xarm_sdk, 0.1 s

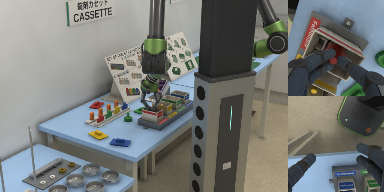R 222 -229 153, 0 1 -100, -49 87 1, 68, tips 0 -43 145, 12 42 147, -12 42 147. L 254 160 92, -6 -6 -100, 61 79 -9, 2, tips 0 10 145, 12 -9 147, -12 -10 146. Base. Camera -1414 1069 860, 83 -43 -35, -46 -89 0
right.set_servo_cartesian([221.6, -228.9, 153.3, 179.5, 0.1, -150.7])
right.set_gripper_position(456)
right.move_thumb(0.0, -42.8, 145.3)
right.move_index(11.5, 42.0, 146.7)
right.move_middle(-11.5, 41.9, 146.7)
left.set_servo_cartesian([254.4, 160.5, 91.9, -175.0, -0.8, 142.4])
left.set_gripper_position(16)
left.move_thumb(0.0, 9.6, 145.1)
left.move_index(11.5, -9.3, 146.8)
left.move_middle(-11.5, -10.4, 146.5)
base.move(0.0, 0.0, 0.0)

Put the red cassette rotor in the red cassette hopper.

right.set_servo_cartesian([221.5, -229.1, 153.4, 179.5, 0.1, -150.7])
right.set_gripper_position(459)
right.move_thumb(0.0, -42.7, 145.3)
right.move_index(11.5, 42.2, 146.7)
right.move_middle(-11.5, 42.2, 146.7)
left.set_servo_cartesian([254.7, 160.3, 87.6, -175.0, -0.7, 132.2])
left.set_gripper_position(0)
left.move_thumb(0.0, 5.1, 143.5)
left.move_index(11.5, -4.6, 144.9)
left.move_middle(-11.5, -7.2, 145.4)
base.move(0.0, 0.1, 0.0)
